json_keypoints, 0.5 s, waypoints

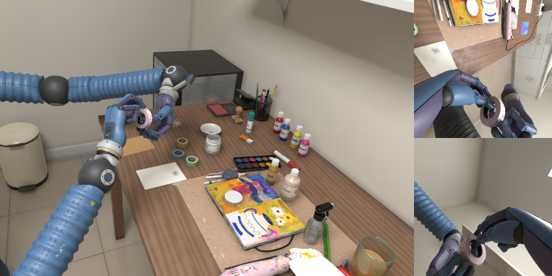R 766 -179 1032, 81 58 -7, -15 34 93, 7, tips 14 30 144, 24 52 142, 6 52 142, -9 36 58. L 776 -192 993, -82 -56 11, -12 36 92, 8, tips 15 -32 145, 22 -54 141, 6 -55 141, -10 -51 137. Camera 561 -952 1453, 41 74 -53, 90 -43 10
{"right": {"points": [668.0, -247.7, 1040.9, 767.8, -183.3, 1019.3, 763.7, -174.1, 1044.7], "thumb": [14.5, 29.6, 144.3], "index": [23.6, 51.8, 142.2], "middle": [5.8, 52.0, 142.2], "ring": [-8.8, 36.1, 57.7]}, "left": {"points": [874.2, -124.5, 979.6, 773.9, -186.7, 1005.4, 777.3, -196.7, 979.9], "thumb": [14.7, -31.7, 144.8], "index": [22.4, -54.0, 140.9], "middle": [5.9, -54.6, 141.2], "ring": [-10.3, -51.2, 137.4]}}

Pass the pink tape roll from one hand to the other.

{"right": {"points": [667.8, -246.8, 1040.7, 768.1, -183.0, 1017.8, 763.1, -172.4, 1047.3], "thumb": [14.3, 26.8, 144.8], "index": [23.7, 55.0, 142.4], "middle": [5.7, 55.1, 142.4], "ring": [-8.8, 36.2, 57.7]}, "left": {"points": [874.3, -123.5, 979.6, 774.9, -188.1, 1000.8, 777.6, -195.2, 982.3], "thumb": [16.7, -40.8, 143.8], "index": [21.5, -49.3, 139.1], "middle": [5.8, -52.4, 140.2], "ring": [-10.3, -51.1, 137.5]}}
